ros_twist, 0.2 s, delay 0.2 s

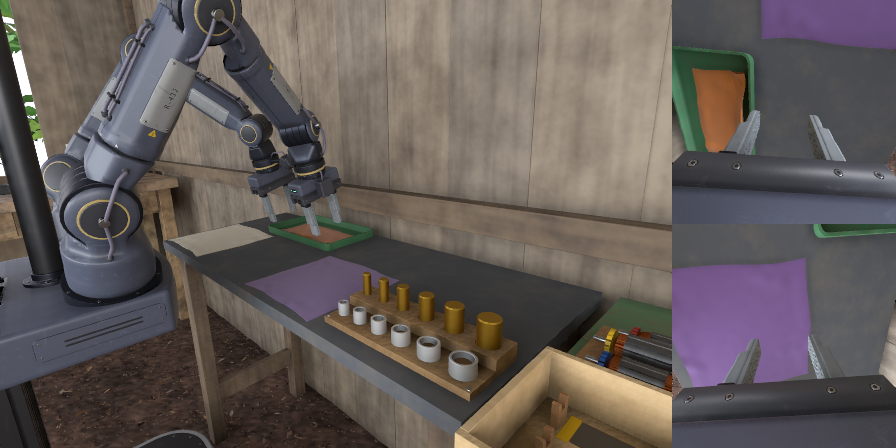R 496 -207 125, 24 1 -97, 97 3 24, 56. L 489 -22 126, 24 0 -97, -97 -3 -24, 55. Base. Camera -17 -922 359, 58 77 -26, 79 -61 -6

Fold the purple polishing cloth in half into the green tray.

right_twist: {linear: {x: -0.047, y: -0.134, z: -0.033}, angular: {x: 0.00, y: 0.22, z: 0.01}}
right_gripper: {position: 0.056}
left_twist: {linear: {x: -0.048, y: -0.133, z: -0.035}, angular: {x: 0.00, y: 0.22, z: 0.00}}
left_gripper: {position: 0.055}
cmd_vel: {linear: {x: 0.000, y: 0.000}, angular: {z: 0.00}}
